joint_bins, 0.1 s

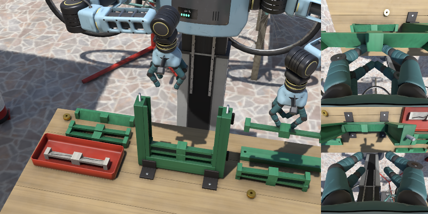R joints 92 29 -78 108 -80 101 -10, 389 -51 1124, -8 2 -100, 0 -100 -2, 42, tips 18 -29 131, 19 29 131, -19 29 131, -19 -29 131. L joints 81 79 -82 122 -92 89 -48, 398 317 1037, 1 -1 -100, 0 -100 1, 25, tips 19 21 130, 19 -21 131, -19 -5 126, -19 5 126. Torso joints 781. Base. Camera 1379 158 1987, -70 -17 -69, -22 98 -2

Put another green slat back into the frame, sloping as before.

129 145 126 130 138 132 117 95 128 128 128 128 128 128 128 128 128 128 128 128 140 122 130 127 137 139 134 24 128 128 128 128 128 128 128 128 128 128 128 128 128 128 128 128
